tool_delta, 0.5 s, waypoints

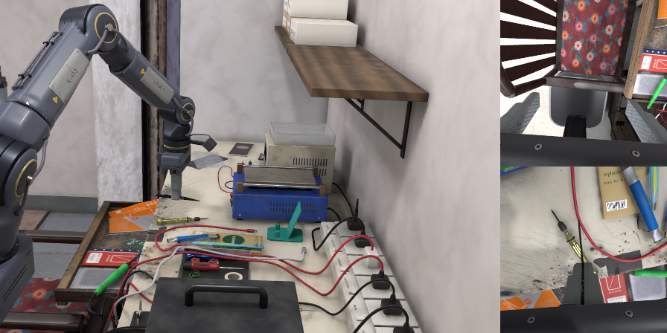R -159 566 1355, 0 100 1, -15 1 -99, 1. L -611 357 1291, 0 100 0, 100 0 2, 110. Camera 651, 2 33 94, 100 -5 0

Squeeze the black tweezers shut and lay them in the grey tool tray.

R559604498500499469499 L500500500500500500500
